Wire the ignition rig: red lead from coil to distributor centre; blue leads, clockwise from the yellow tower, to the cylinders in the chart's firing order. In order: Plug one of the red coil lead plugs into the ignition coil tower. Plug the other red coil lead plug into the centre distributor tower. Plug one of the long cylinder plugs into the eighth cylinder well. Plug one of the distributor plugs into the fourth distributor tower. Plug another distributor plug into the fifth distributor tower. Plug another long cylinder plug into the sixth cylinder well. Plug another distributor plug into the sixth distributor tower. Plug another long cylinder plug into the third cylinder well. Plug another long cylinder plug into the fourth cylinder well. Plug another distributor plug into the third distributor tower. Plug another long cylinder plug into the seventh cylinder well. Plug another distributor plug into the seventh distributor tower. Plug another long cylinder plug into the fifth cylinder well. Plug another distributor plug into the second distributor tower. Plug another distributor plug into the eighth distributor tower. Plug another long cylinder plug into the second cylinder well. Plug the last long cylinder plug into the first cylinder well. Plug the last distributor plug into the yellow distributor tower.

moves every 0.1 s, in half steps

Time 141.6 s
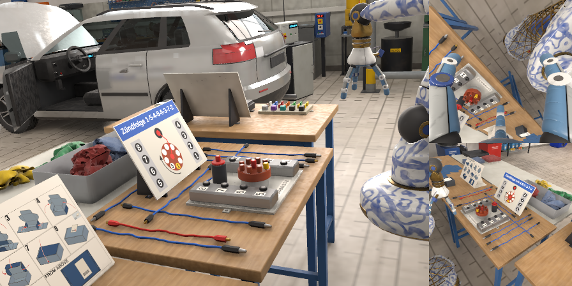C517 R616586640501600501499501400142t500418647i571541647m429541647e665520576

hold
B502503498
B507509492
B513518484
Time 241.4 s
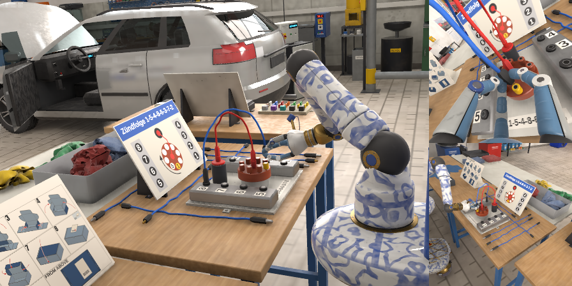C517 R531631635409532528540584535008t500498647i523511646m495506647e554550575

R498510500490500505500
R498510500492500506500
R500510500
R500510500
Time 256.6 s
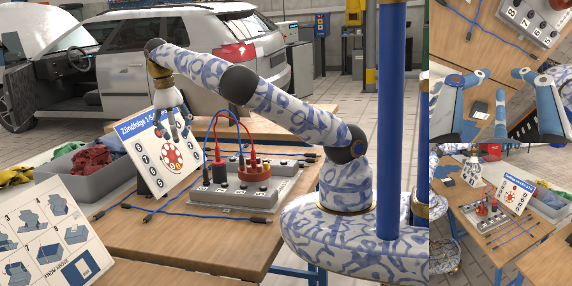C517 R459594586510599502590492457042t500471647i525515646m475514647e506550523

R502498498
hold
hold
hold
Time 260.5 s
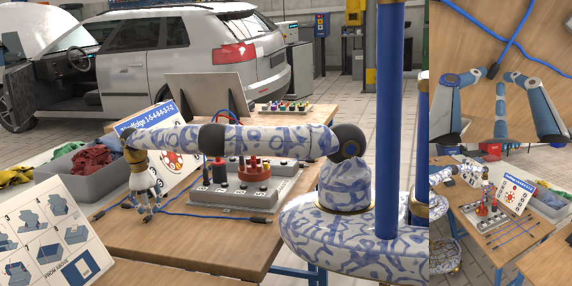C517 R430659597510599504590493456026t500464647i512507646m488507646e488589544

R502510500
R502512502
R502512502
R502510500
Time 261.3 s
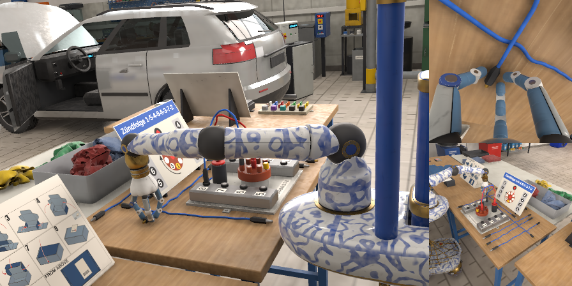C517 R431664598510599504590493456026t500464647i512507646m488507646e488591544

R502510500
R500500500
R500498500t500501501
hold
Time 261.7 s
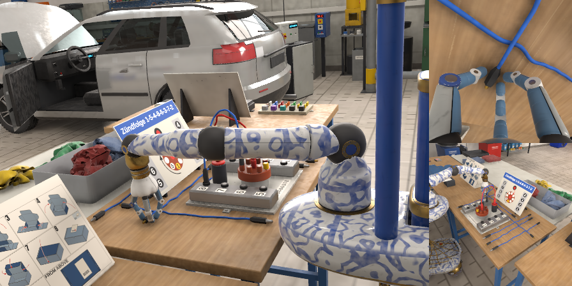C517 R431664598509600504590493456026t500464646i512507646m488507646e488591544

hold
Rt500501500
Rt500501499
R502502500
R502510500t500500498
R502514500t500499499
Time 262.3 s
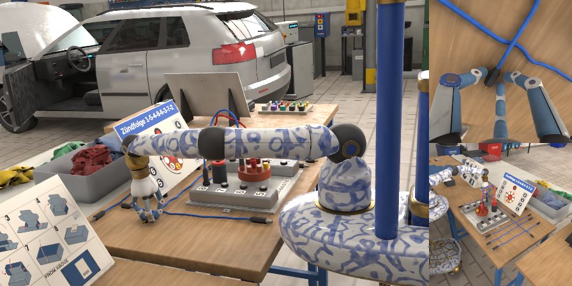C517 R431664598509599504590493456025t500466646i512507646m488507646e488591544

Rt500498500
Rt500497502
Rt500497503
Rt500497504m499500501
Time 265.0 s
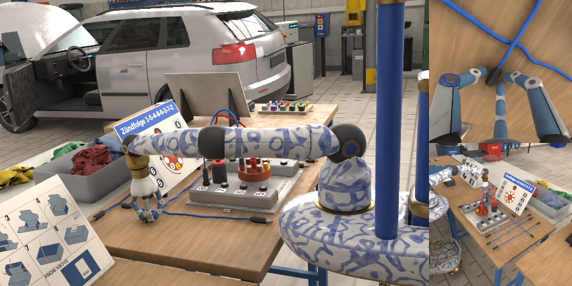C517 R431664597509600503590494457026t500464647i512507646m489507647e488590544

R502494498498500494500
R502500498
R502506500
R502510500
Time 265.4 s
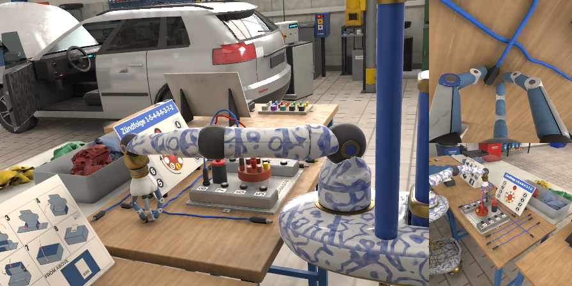C517 R431664597511599503590491457026t500464647i512507646m489507647e488591546

R502510502
R500500500
Rt500500501
Rt500501501
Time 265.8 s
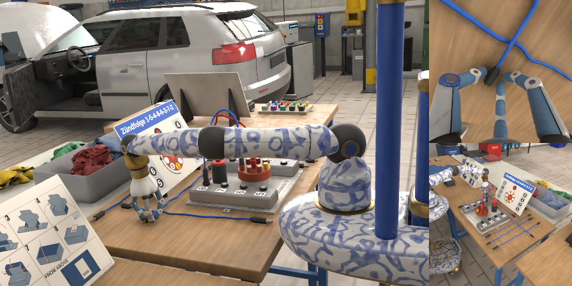C517 R431664597511599503590491457026t500464647i512507646m489507647e488591546

hold
Rt500501500
Rt500501499
hold
R502508500t500501498
R502514500
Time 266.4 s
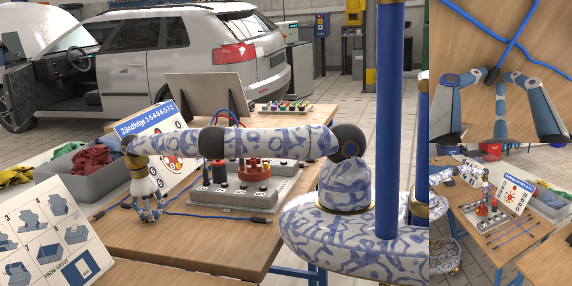C517 R431664597511599503590491457025t500465646i512507646m489507647e488591546

R502514500t500499499
Rt500499501
R502512500t500499503m499500500
Rt500499505
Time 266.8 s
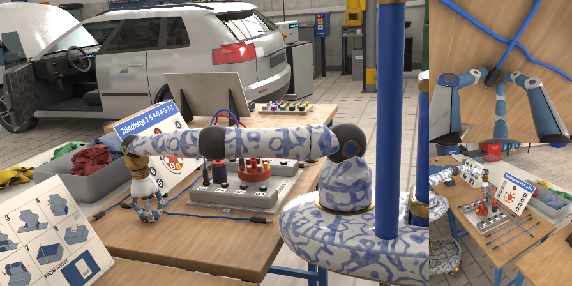C517 R431665597510599503590492457025t500466645i512507646m489507647e488591545

Rt500499502i498499500m502498500
R504514498t500503501i496498500m504497500
Rt500505500i496498500m505497500
Rt500504501i496497500m505497500
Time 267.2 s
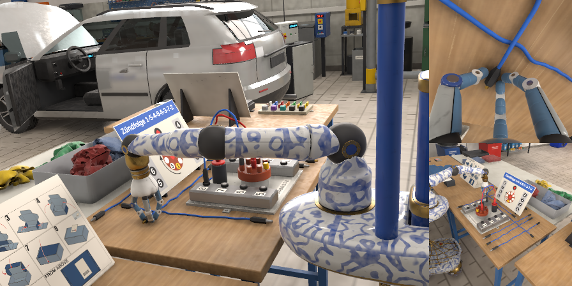C517 R431664597509600503590493457020t500467646i509506647m491505647e488591545

Ri496497500m505497500
Rt500505500i496497500
Ri496498500
Rt500505500
hold
Rt500505500
Rt500506500
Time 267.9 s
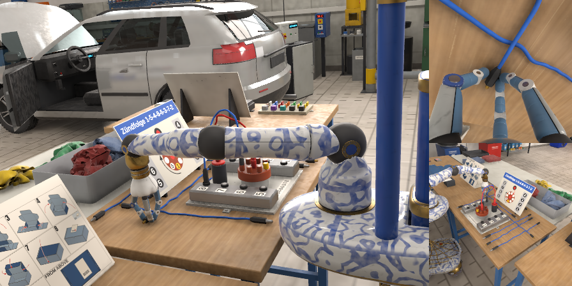C517 R430664598509600504590494457015t500468647i507503648m493502648e488591545

hold
Rt500506498i491496495m509496495
Rt500516494i479489485m521489485
Rt500525489i469483473m531483473
Rt500527488i467482470m534483470
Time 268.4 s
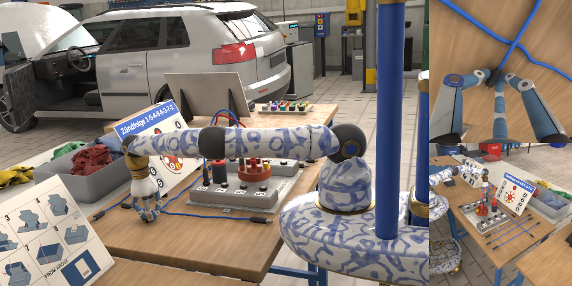C517 R431665597509600503590493457010t500472645i505501647m494501647e488591545

Rm533483470
Rt500524489
Ri468484471
hold
hold
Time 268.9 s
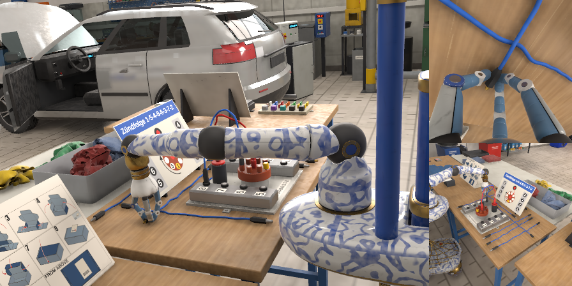C517 R431665597510599503590492457009t500473645i504501646m495500647e488591545

R504512500
Re501488512
R504512500498502498500e505474518
Re505476520
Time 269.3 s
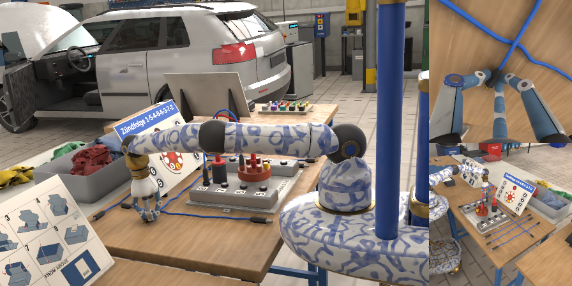C517 R431665597510599502589492456009t500473645i504501646m495500646e488588547

Re505480520
Re505484518
hold
hold
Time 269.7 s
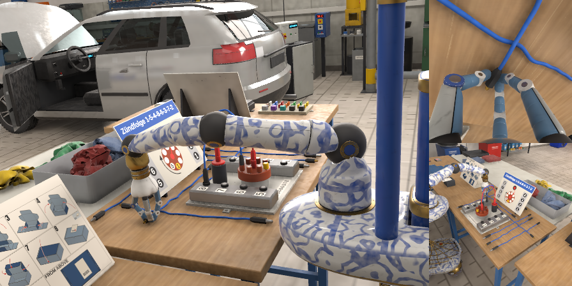C517 R431665597510599502589492456009t500473645i504501646m495500646e489583550

hold
R504502498
R504490496
R501470486500498498500
R497448474500494500500
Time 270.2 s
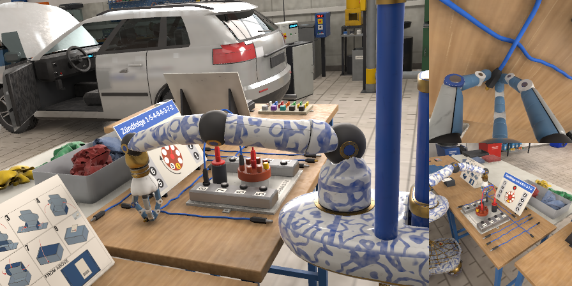C517 R431663597511599502589491456008t500473645i504501647m495501647e490581549

R497438452500484500500
R496436428500474500500
R495440406500462500500
R500444394498454500500
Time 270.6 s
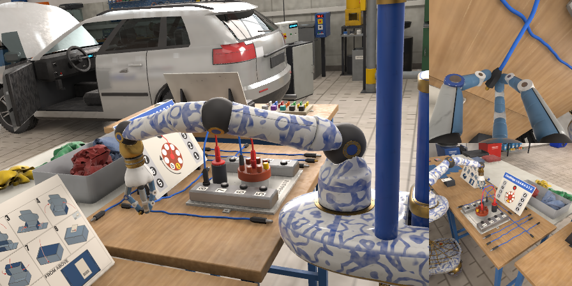C517 R430649581509599504596492474008t500473645i504501647m495501647e493570537

R514450389498450502500
R528456389498444502500
R542462390498440500500
R554468393498436500500
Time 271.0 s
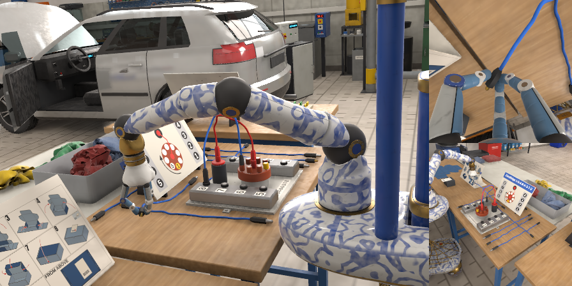C517 R435639557506600506599494516008t500473645i504501647m495501647e503554520

R566472399498434500500
R575472404496432500500
R581474410496430500500
R585474414496430500500
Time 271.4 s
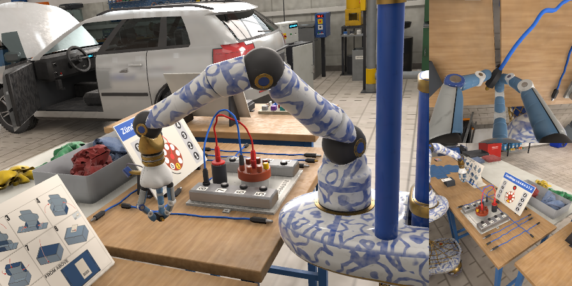C517 R448634538502600505582496557008t500474645i504501647m495501647e521538512

R589474417496430498500
R592474423496430498500
R596476427496432498500e587448519
R598474427498436498500
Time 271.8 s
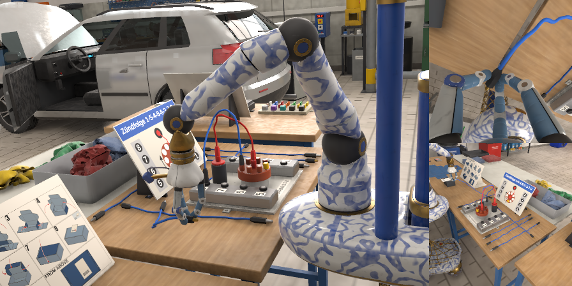C517 R468629520499600503542498591008t500474645i504501647m495501647e541524514

R598472429498438498500
R598470431498442496500
R598468433498446496500
R598468433498452496500
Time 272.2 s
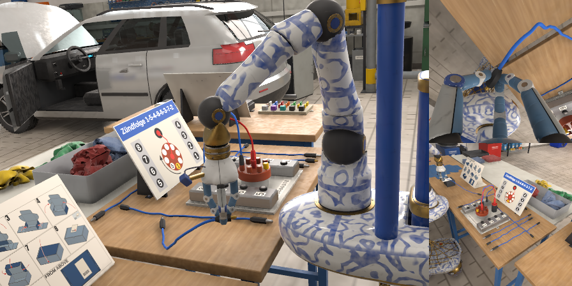C517 R491622503499600501492499600008t500474644i504501646m494501647e557517525

R589468441498460496500
R577470450498470496500
R554478463498480498500
R533486478498490498500
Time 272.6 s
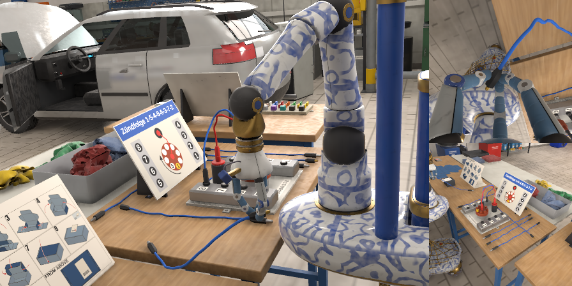C517 R507616493500600500469500595008t500474644i504501646m494501647e565514535

R515492491
hold
R500500500
R500500500
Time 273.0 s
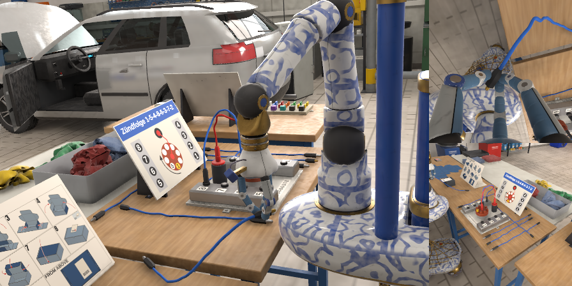C517 R510615491500600500467501594008t500474644i504501647m495501647e565514536

R500500500500498500500
hold
R500500500500500500500
hold
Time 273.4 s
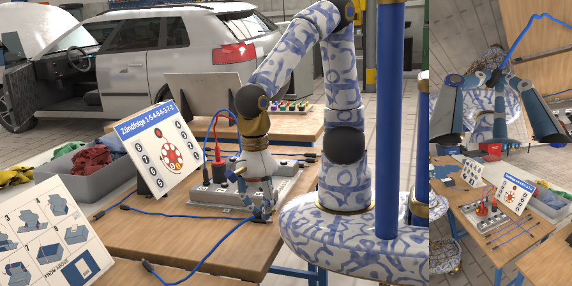C517 R510615491500600500466500594008t500474644i504501647m495501647e565514536

hold
hold
hold
hold
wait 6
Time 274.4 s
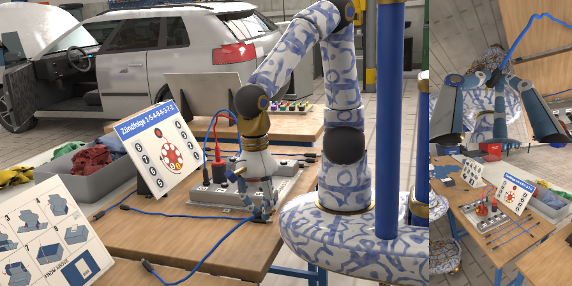C517 R510615491501600500467501594008t500474644i504501647m495501647e565514536

hold
hold
hold
hold
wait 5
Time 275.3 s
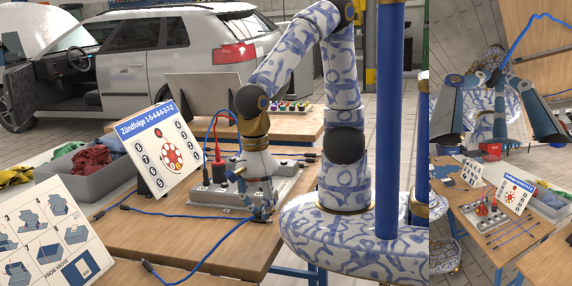C517 R510615491501600500467501594008t500474644i504501647m495501647e565514536

hold
hold
hold
hold
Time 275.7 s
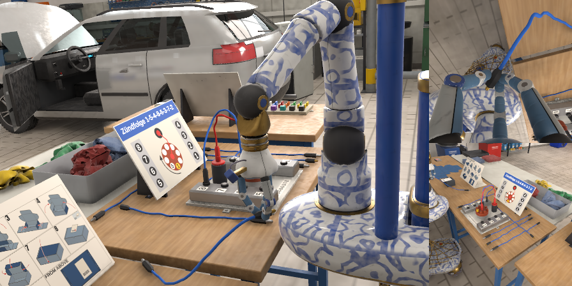C517 R510615491501600500467501594008t500474644i504501647m495501647e565514536

hold
hold
hold
hold
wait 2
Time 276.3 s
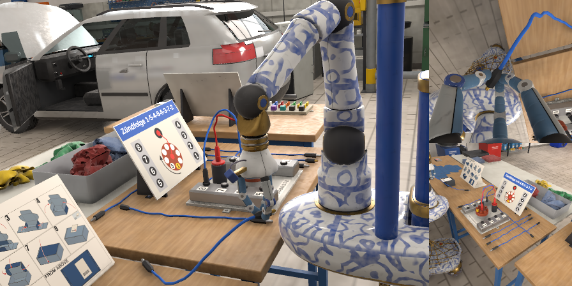C517 R510615491501600500467501594008t500474644i504501647m495501647e565514536

hold
hold
hold
hold
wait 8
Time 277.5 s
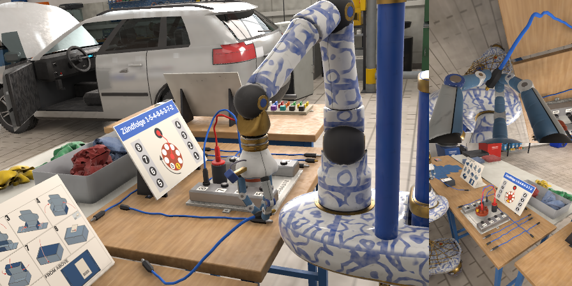C517 R510615491501600500467501594008t500474644i504501647m495501647e565514536

hold
hold
hold
hold
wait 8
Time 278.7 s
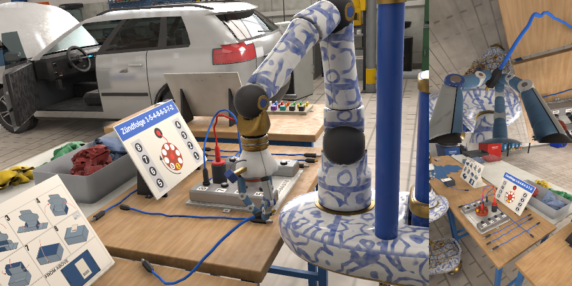C517 R510615491501600500467501594008t500474644i504501647m495501647e565514536

hold
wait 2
B499497500
B498492500
B497485500
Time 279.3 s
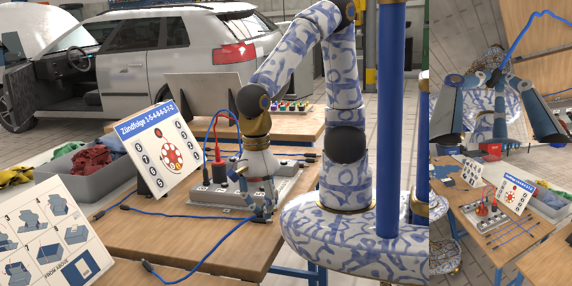C517 R511615492501600500467500594008t500474644i504501647m495501647e566514537

B496479500
B494473500
B493467501
B492462501
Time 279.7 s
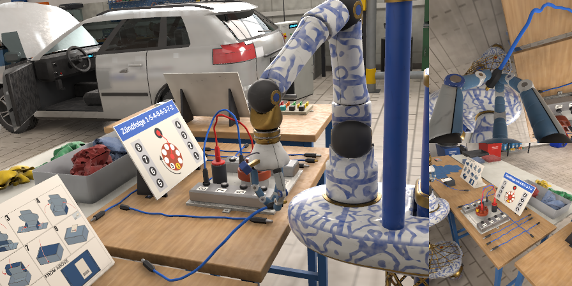C517 R519615503501600500466500594008t500474644i504501647m495501647e573514546

B491458500
B490454500
B490451501
B490448501
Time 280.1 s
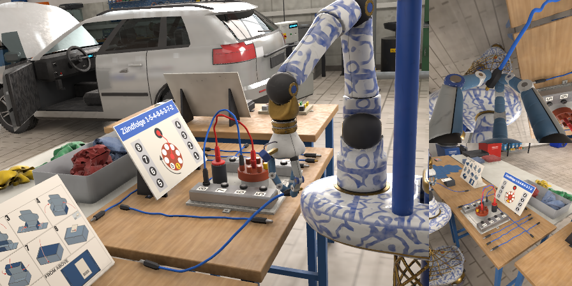C517 R532615520501600500466500594008t500474644i504501647m495501647e585514562

B489447501
B488446501
B488446500
B489447500
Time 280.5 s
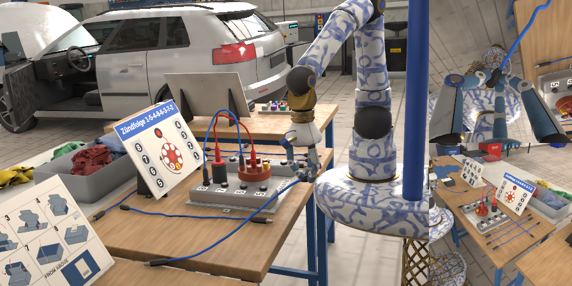C517 R546615539501600500466501594008t500474644i504501647m495501647e599514581

B490449501
B490452501
R500498500 B490455500
B491459500
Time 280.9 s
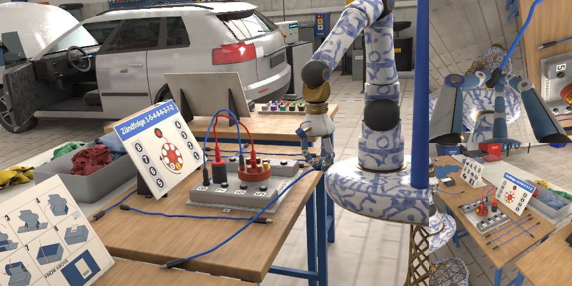C517 R559615555500600500466501594008t500474644i504501647m495501647e612514599

B493464501
B494469501
B495475500
B496481500
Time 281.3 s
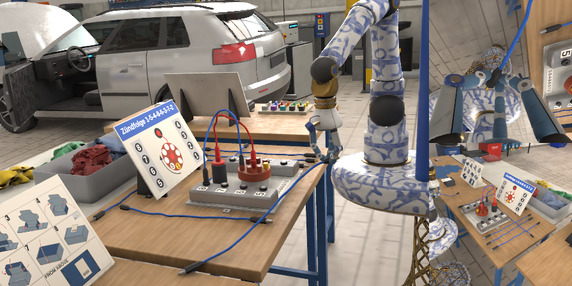C517 R566615566500600500466501594008t500474644i504501647m495501647e621514610

B497487500
hold
hold
hold
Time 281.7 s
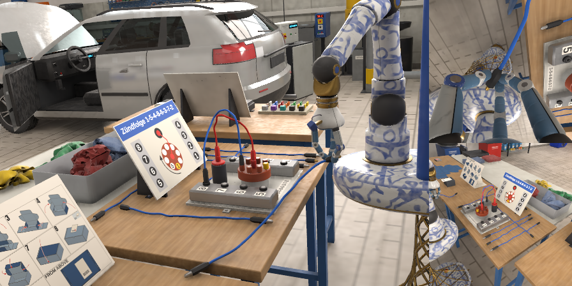C517 R568615567500600500466501594008t500474644i504501647m495501647e623514613

hold
hold
hold
hold
hold
